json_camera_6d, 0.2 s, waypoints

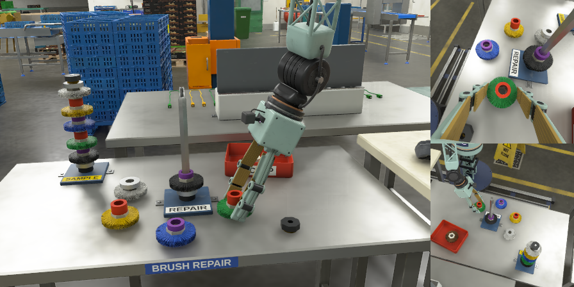R 52 140 957, -41 87 26, -15 -34 93, 84. Camera 505, -2 -94 -35
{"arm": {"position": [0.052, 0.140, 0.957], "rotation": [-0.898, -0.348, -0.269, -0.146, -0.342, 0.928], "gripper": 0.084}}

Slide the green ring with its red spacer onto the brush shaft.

{"arm": {"position": [0.041, 0.061, 0.933], "rotation": [-0.898, -0.352, -0.263, -0.139, -0.340, 0.930], "gripper": 0.074}}
